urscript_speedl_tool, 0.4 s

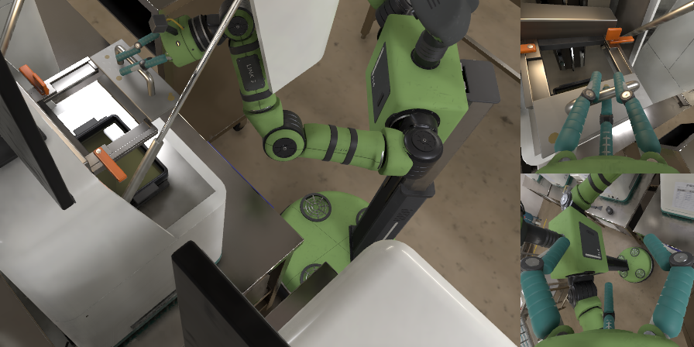R 215 828 993, 17 59 -79, -99 9 -14, 102. L -179 829 677, -89 40 -21, -43 -63 65, 21. Camera 1538, 8 87 48, 100 -9 0

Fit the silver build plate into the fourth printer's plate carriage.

speedl(in_tool([0.000, 0.000, 0.000, 0.00, 0.00, 0.00]), a=5) # right
rq_move(0) # right
speedl(in_tool([0.072, -0.017, 0.097, -0.02, 0.00, 0.01]), a=5) # left
rq_move(255) # left
